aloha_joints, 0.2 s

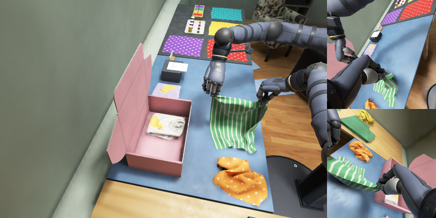R joints 86 21 -76 70 104 -71 -39, 602 -10 1002, 1 0 -100, 10 100 0, 0, tips 15 43 125, 22 49 125, 6 50 126, -12 47 122, -28 49 110. L joints 102 30 -93 131 66 -71 70, 396 -9 1001, -1 1 -100, -80 61 1, 0, tips 14 -46 125, 23 -53 126, 4 -51 127, -13 -47 122, -28 -49 110. Torso joints 656. Base. Camera 688 649 1588, 14 -66 -73, -98 -19 -1
[1.778, 0.525, -1.617, 2.288, 1.147, -1.238, 1.225, 0.00, 0.014, -0.046, 0.125, 0.023, -0.053, 0.126, 0.004, -0.051, 0.127, -0.013, -0.047, 0.122, -0.028, -0.049, 0.110, 1.507, 0.372, -1.320, 1.220, 1.822, -1.241, -0.674, 0.00, 0.015, 0.043, 0.125, 0.022, 0.049, 0.125, 0.006, 0.050, 0.126, -0.012, 0.047, 0.122, -0.028, 0.049, 0.110, 0.656, 0.000, 0.000, 0.000]

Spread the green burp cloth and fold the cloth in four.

[1.738, 0.441, -1.643, 2.254, 1.072, -1.256, 1.296, 0.00, 0.021, -0.085, 0.102, 0.018, -0.027, 0.114, 0.005, -0.036, 0.119, -0.013, -0.048, 0.122, -0.028, -0.050, 0.110, 1.469, 0.423, -1.314, 1.248, 1.818, -1.237, -0.712, 0.00, 0.021, 0.082, 0.102, 0.018, 0.027, 0.114, 0.005, 0.037, 0.119, -0.012, 0.048, 0.122, -0.028, 0.049, 0.110, 0.656, 0.000, 0.000, 0.000]
